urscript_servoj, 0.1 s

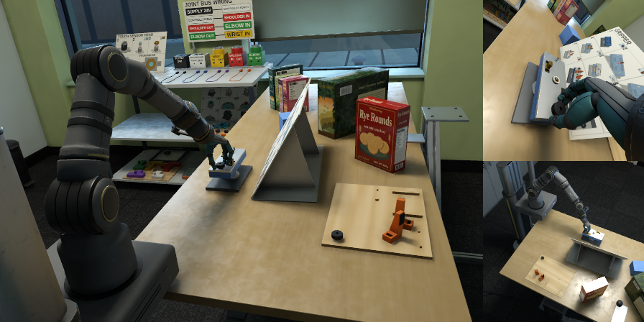R joints -10 31 -15 101 -33 19 59, 573 -62 92, 0 0 -100, 86 -52 0, 32, tips 13 17 105, 20 61 105, 5 61 105. Torso joints 469. Base. Camera -431 -480 586, 86 30 -41, 29 -95 -9
servoj([-0.1675, 0.5398, -0.2540, 1.7649, -0.5845, 0.3361, 1.0327])
rq_move(155)
set_thumb([0.013, 0.017, 0.105])
set_index([0.020, 0.061, 0.105])
set_middle([0.005, 0.061, 0.105])
set_torso([0.469])
set_base([0.000, 0.000, 0.0000])

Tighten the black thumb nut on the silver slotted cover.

servoj([-0.1675, 0.5402, -0.2555, 1.7671, -0.5854, 0.3336, 1.0333])
rq_move(154)
set_thumb([0.013, 0.016, 0.105])
set_index([0.020, 0.060, 0.105])
set_middle([0.005, 0.062, 0.105])
